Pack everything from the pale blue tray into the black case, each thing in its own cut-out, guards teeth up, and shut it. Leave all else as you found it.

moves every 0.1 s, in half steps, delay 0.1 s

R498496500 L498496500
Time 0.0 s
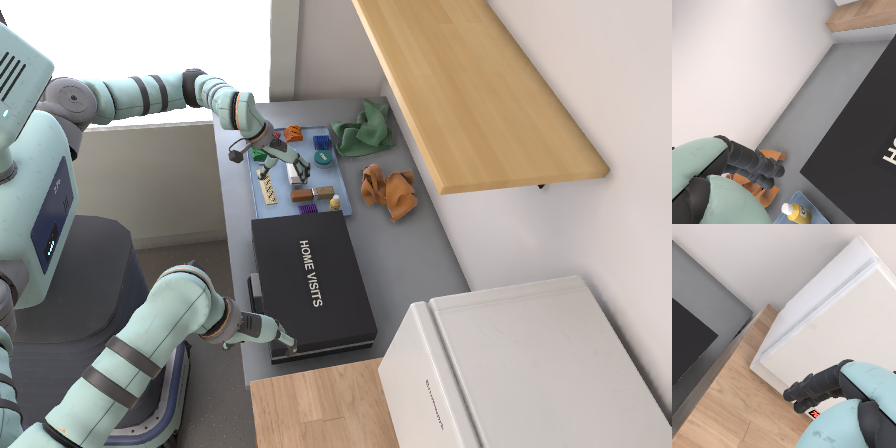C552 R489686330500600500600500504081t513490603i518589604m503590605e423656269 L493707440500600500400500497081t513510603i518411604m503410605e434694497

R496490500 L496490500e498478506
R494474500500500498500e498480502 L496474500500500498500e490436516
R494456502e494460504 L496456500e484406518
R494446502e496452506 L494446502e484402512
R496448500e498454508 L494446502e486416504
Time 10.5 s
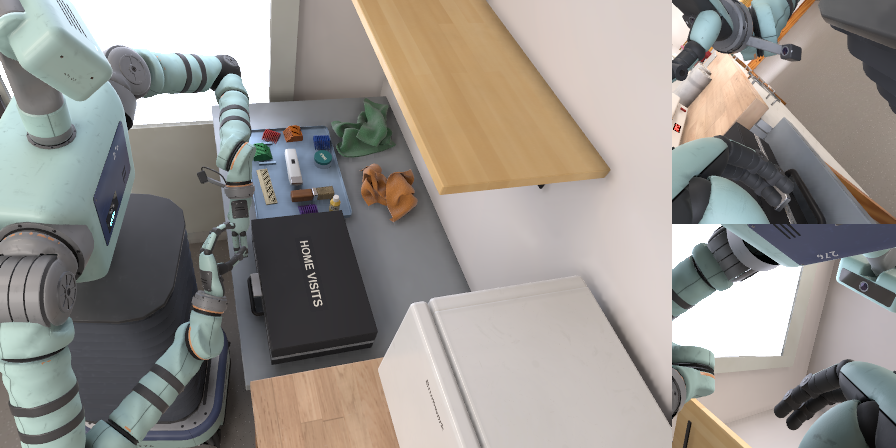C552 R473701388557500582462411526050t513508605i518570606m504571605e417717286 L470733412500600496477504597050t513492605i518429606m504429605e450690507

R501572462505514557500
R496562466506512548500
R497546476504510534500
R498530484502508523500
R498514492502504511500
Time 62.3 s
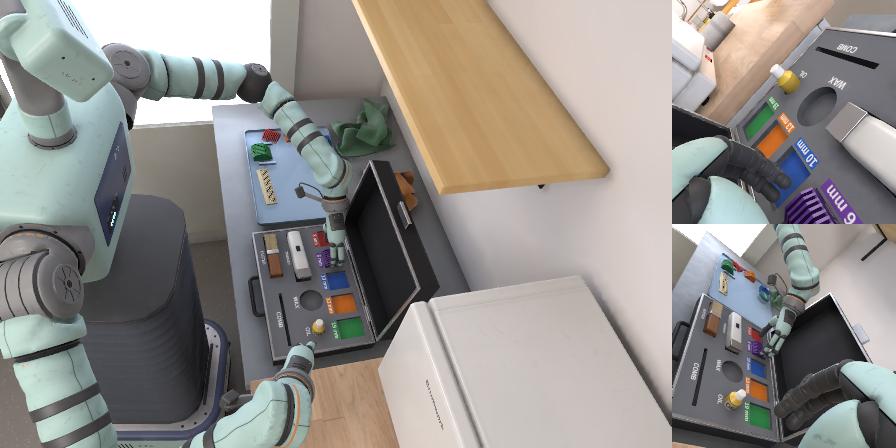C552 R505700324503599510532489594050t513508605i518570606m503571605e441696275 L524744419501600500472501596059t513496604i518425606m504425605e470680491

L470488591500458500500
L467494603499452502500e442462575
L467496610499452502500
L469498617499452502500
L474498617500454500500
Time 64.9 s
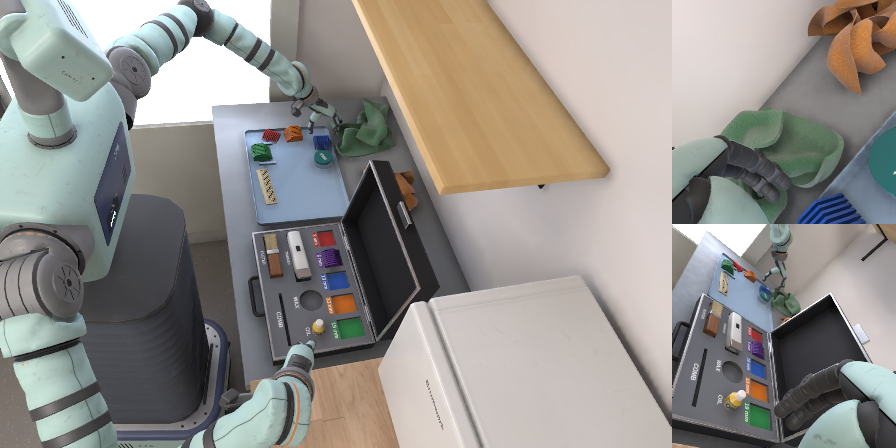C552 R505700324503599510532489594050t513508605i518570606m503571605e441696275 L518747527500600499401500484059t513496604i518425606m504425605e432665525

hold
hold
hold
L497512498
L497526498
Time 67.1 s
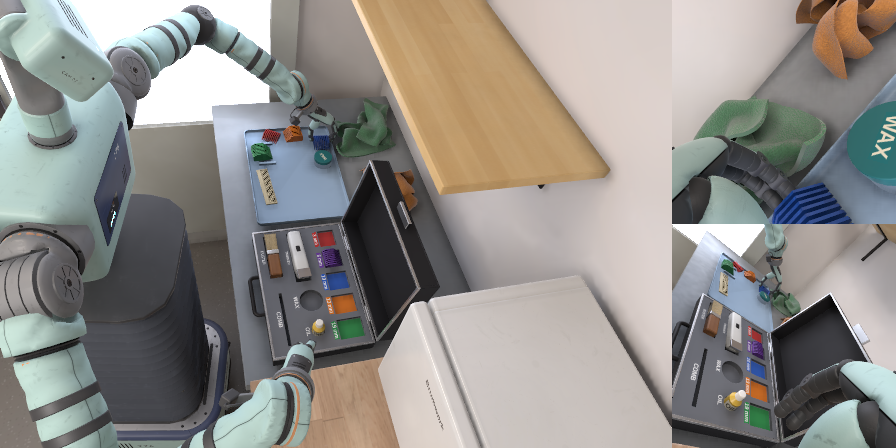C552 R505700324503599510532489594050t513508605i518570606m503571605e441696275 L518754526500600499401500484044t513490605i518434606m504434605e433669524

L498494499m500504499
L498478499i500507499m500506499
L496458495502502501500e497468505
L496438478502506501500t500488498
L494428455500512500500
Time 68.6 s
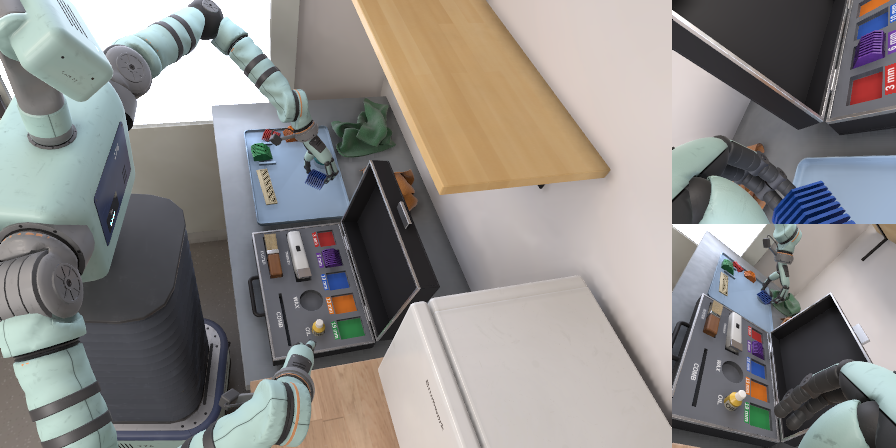C552 R505700324503599510532489594050t513508605i518570606m503571605e441696275 L515738466500600500415500553042t513488605i518434605m503434605e444666519

L517496374498542499500
L521496376498542499500
L527496378500542500500
L531496379500542500500
L533496383498544499500
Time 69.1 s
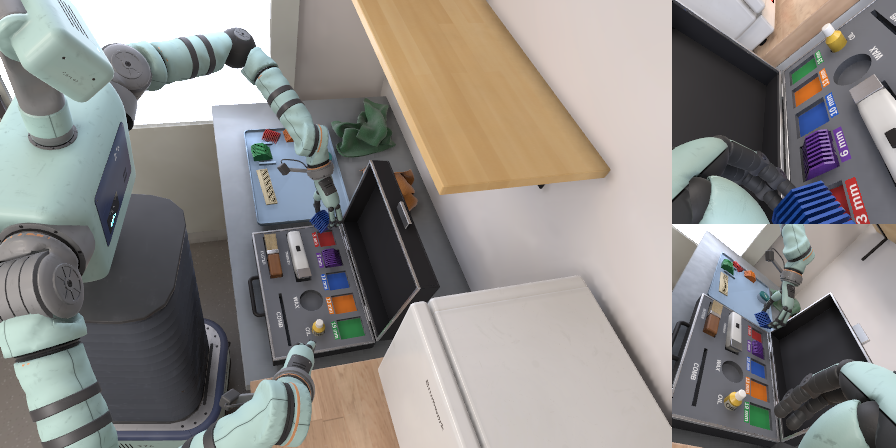C552 R505700324503599510532489594050t513508605i518570606m503571605e441696275 L521738431499600501444499583042t513488605i518434605m503434605e465673501

L533498387498544499500
L529504404498538499500
L523508424499528497500
L513514448499516497500
L506520473
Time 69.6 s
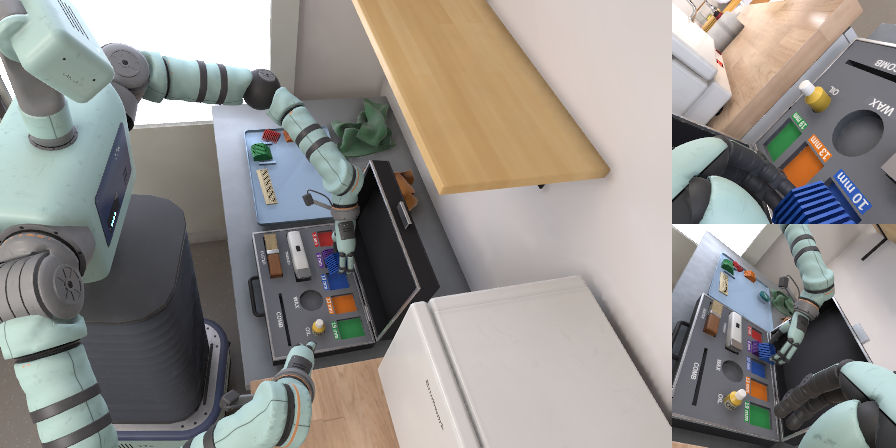C552 R505700324503599510532489594050t513508605i518570606m503571605e441696275 L529739405499600500474500597042t513488605i518434605m503434605e476679480

L501518491
L500512500
L499506502
L498504503500498500500
hold
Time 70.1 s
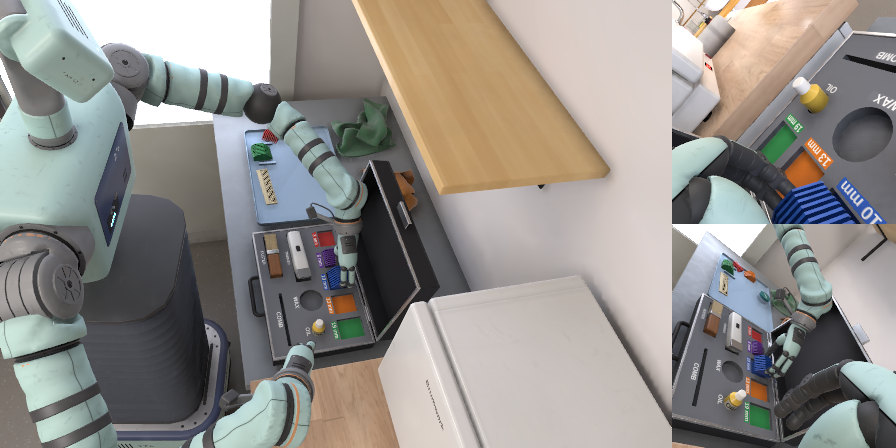C552 R505700324503599510532489594050t513508605i518570606m503571605e441696275 L531744401500600500477500597042t513488605i518434605m503434605e477683474

hold
hold
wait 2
L497496505
hold
hold
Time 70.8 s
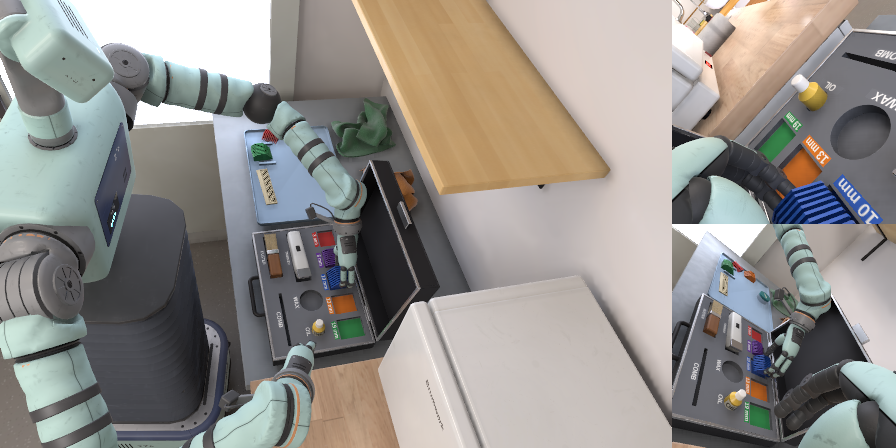C552 R505700324503599510532489594050t513508605i518570606m503571605e441696275 L530744402500600500476500597042t513488605i518434605m503434605e477683475

hold
L499500502499504497500
L497506501501506496500
L497512501
L496516502
L496510502
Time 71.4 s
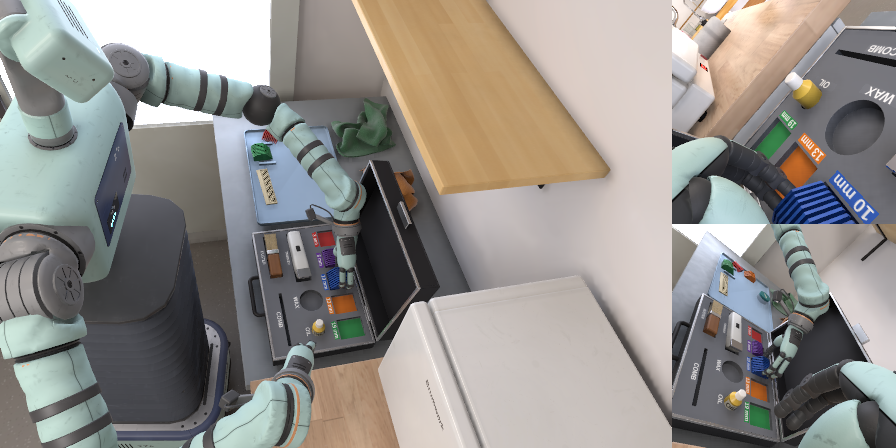C552 R505700324503599510532489594050t513508605i518570606m503571605e441696275 L531747402502600500479500598042t513488605i518434605m503434605e476685474

hold
hold
Lt500491499i499505499m500505499
Lt500497500i500502500m500502500
Lt500501500i500499500m500499500
Lt500501500i500498500m500498500
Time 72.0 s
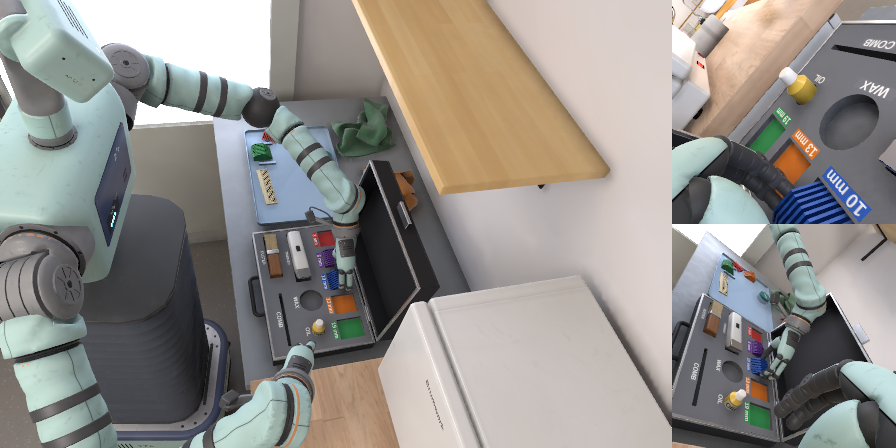C552 R505700324503599510532489594050t513508605i518570606m503571605e441696275 L530748402502600500479500598043t513489605i518434605m503434606e476685474

Lt500502500i500498500m500498500
Lt500502500i500497500m500497500
Lt500504500i500496500m500495500
Lt500502500m500496500
hold
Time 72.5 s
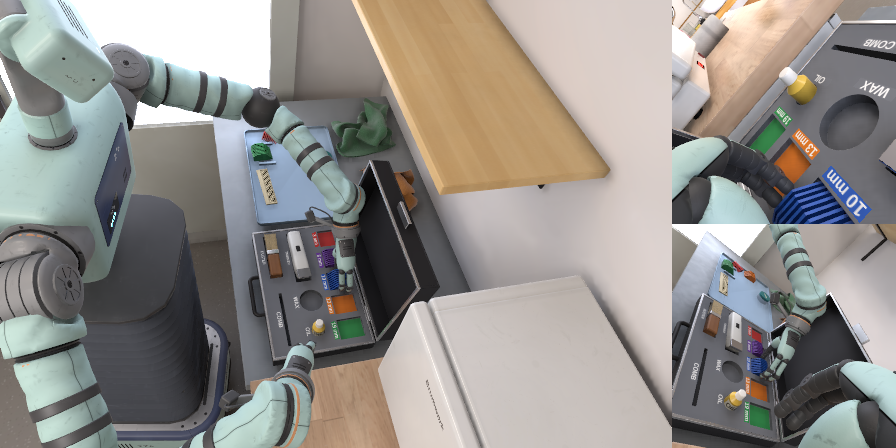C552 R505700324503599510532489594050t513508605i518570606m503571605e441696275 L530748402502600500479500598050t513493605i518430605m503430606e476685474

hold
L499494502
L496480507498498499500
L490466518498494499500
L479468549500486500500
L468476580500478500500e472468585
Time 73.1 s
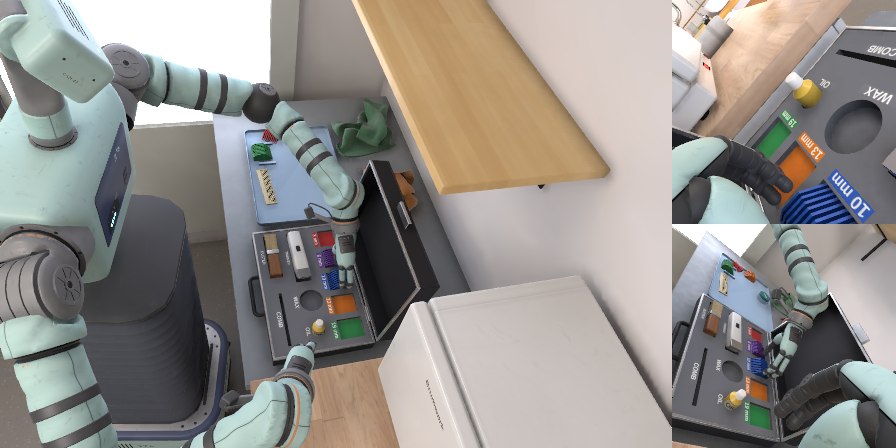C552 R505700324503599510532489594050t513508605i518570606m503571605e441696275 L530744403502600500477501597052t513493605i518429605m503428606e476683477

L458486602500474500500
L452494615499472502500
L451498619499470502500
L451498619501472503500
L452498617501474503500
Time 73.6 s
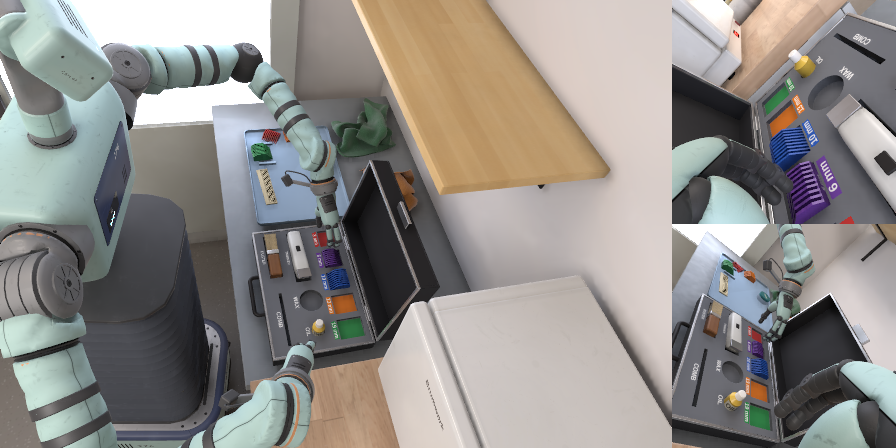C552 R505700324503599510532489594050t513508605i518570606m503571605e441696275 L518741434503600500451501587052t513493605i518429605m503428606e458673508

L452498617501474503500
L451500619499472502500
L451500619500472500500
L452498617502474501500
L453498616501474503500
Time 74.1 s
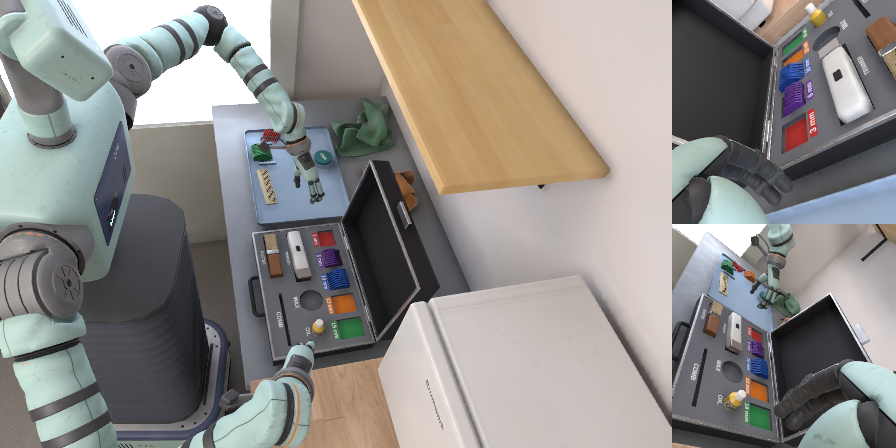C552 R505700324503599510532489594050t513508605i518570606m503571605e441696275 L506741464502600500432501573052t513493605i518429605m503428606e439665522

L452498615499474502500
L452498615500474500500
L452498617502472501500
L452498617502472501500
L453498616500472500500
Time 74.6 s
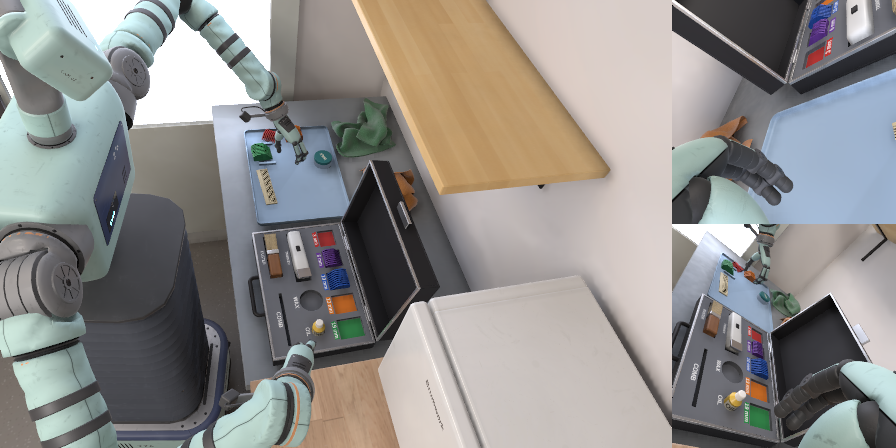C552 R505700324503599510532489594050t513508605i518570606m503571605e441696276 L491741500501600500414500551052t513493605i518429605m503428606e417650528

L454500614499470502500
L458508602499474502500
L463518584500482500500
L476526554503490499500e481526504
L486526524e485536504
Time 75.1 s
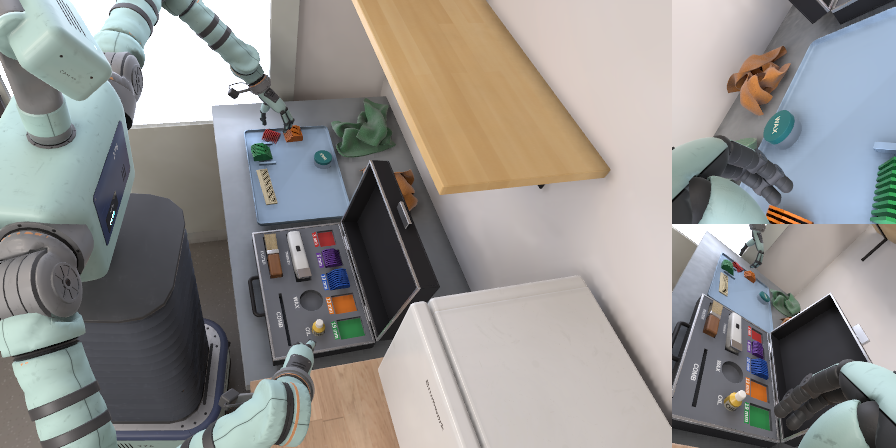C552 R505700324503599510532489594050t513508605i518570606m503571605e441696276 L482744525500600499405500531052t513493605i518429605m503428606e409649528

L493516507500498500500e493526503
hold
hold
hold
hold
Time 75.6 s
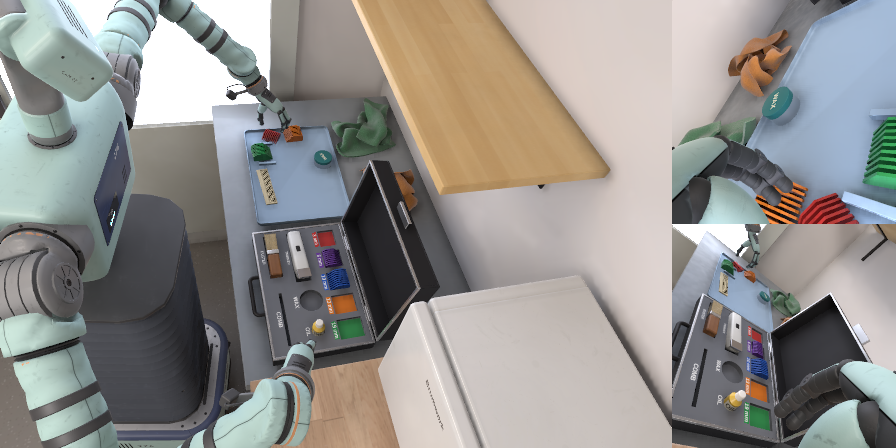C552 R505700324503599510532489594050t513508605i518570606m503571605e441696275 L480748529500600500404500529052t513493605i518429605m503428606e407653529

hold
hold
L498496496
hold
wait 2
L497512498500502500500t500503500i500496500m500497500
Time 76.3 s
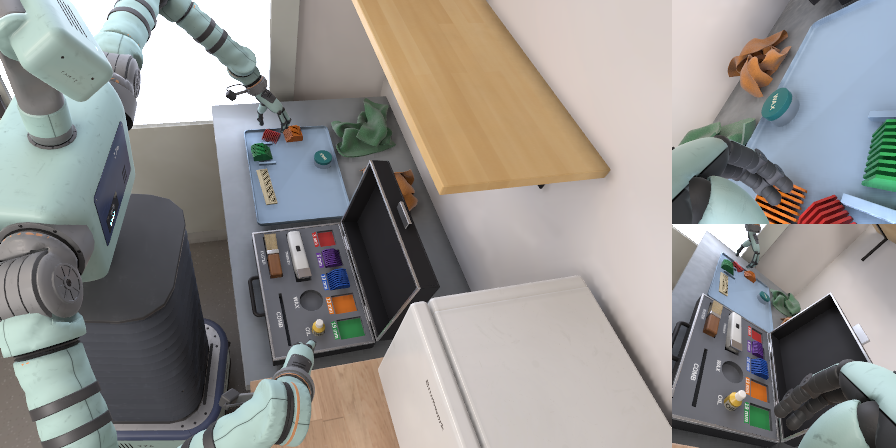C552 R505700324503599510532489594050t513508605i518570606m503571605e441696275 L480748528500600500404500529052t513493605i518429605m503428606e407653529

L497528498
L498530499t500503500i500497500e494540501
L496524499e490536500
L496512499
hold
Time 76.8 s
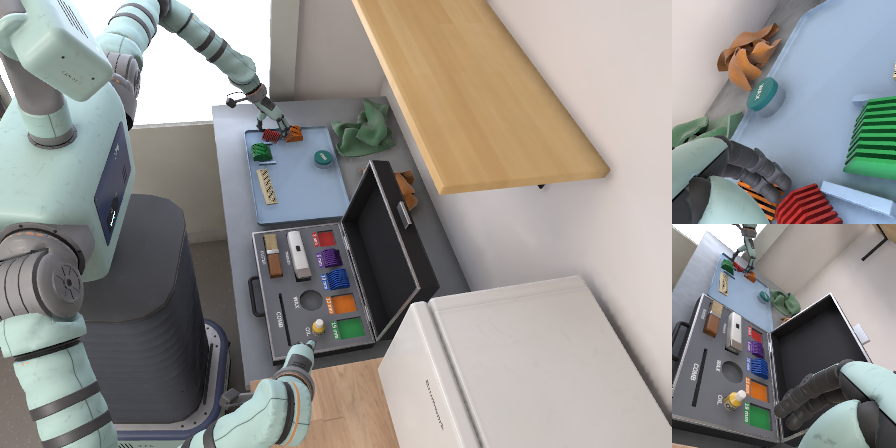C552 R505700324503599510532489594050t513508605i518570606m503571605e441696275 L479755528500600500405500530058t513496605i518425605m503425606e406661529

hold
Lt500498500i500502500m500503500
Lt500495500i500505500m500505500
hold
Lt500496500i500504500m500505500
Lt500496500i500505500m500505500
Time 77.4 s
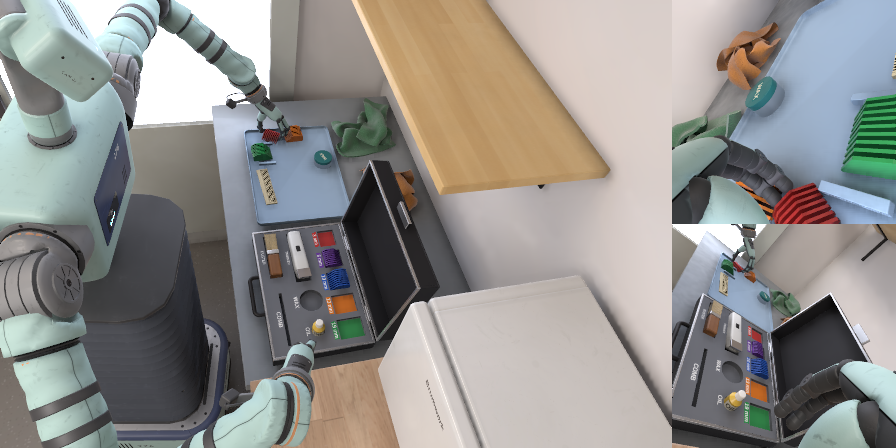C552 R505700324503599510532489594050t513508605i518570606m503571605e441696275 L480755528500600500405500530049t513492605i518430605m503430606e406661529

Lt500496500i500505500m500506500
Lt500496500i500505500m500506500
Lt500501500i500505500m500501500
Lt500498500i500501500m500501499
Lt500493500i500503500m500502499
